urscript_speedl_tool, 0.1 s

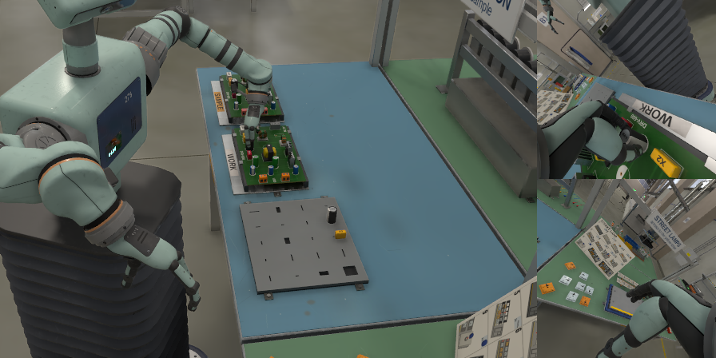R -123 618 563, 0 100 0, 96 0 -27, 81, tips 13 -10 103, 18 89 104, 3 90 105. L -16 995 1513, 0 100 0, 10 0 100, 12, tips 13 -22 104, 13 -55 105, 5 -37 55. Base. Camera 1040, 2 60 80, 100 -4 0

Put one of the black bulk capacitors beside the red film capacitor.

speedl(in_tool([0.000, 0.000, 0.000, 0.00, 0.00, 0.00]), a=5) # right
rq_move(0) # right
set_thumb([0.000, 0.000, 0.000]) # right
set_index([0.000, 0.000, 0.000]) # right
set_middle([0.000, 0.000, 0.000]) # right
speedl(in_tool([0.008, -0.006, 0.003, 0.00, 0.00, 0.00]), a=5) # left
rq_move(255) # left
set_thumb([0.000, 0.000, 0.000]) # left
set_index([0.000, 0.000, 0.000]) # left
set_middle([0.000, 0.000, 0.000]) # left
set_base([0.000, 0.000, 0.00])
